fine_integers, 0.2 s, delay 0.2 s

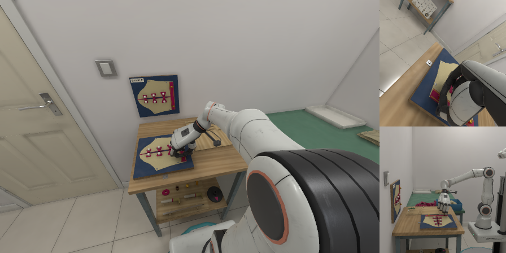R 467 66 30, 17 0 -98, 3 100 0, 0, tips 25 59 152, 28 74 154, 10 62 94, -14 58 83, -30 58 75. Base. Head -14 37. Camera 24 136 553, 78 -19 -60, -24 -97 0
46719,6579,2989,407,29663,-25,0,2457,5858,15207,2797,7356,15351,955,6175,9359,-1378,5814,8343,-3030,5794,7533,0,0,0,-2376,6381

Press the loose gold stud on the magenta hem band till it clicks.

46605,6448,831,366,29694,-94,0,2735,7498,14481,2970,5826,14636,955,6403,8925,-1479,6052,8015,-3030,5894,7233,2,8,1,-2369,6385
